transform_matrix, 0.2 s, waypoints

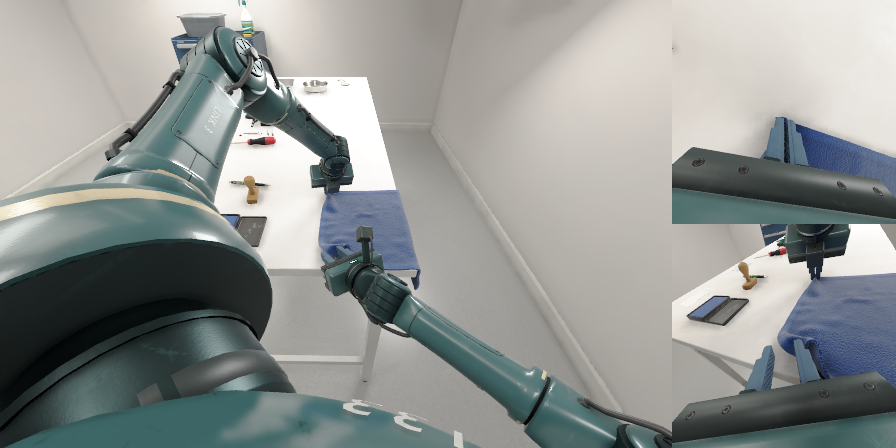R 369 359 854, 27 87 -41, 96 -29 1, 28. L 546 565 842, 29 45 -85, 83 -56 -1, 3. Camera 88 60 1307, 52 54 -66, 72 -70 0
right matrix: 0.110 0.958 0.266 0.369 0.396 -0.288 0.872 0.359 0.912 0.009 -0.411 0.854; gripper: 0.028
left matrix: 0.476 0.829 0.293 0.546 0.699 -0.559 0.446 0.565 0.534 -0.007 -0.846 0.842; gripper: 0.003

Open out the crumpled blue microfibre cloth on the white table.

right matrix: 0.111 0.957 0.267 0.366 0.397 -0.288 0.871 0.349 0.911 0.009 -0.412 0.869; gripper: 0.030
left matrix: 0.475 0.831 0.292 0.546 0.700 -0.557 0.447 0.565 0.533 -0.008 -0.846 0.842; gripper: 0.000
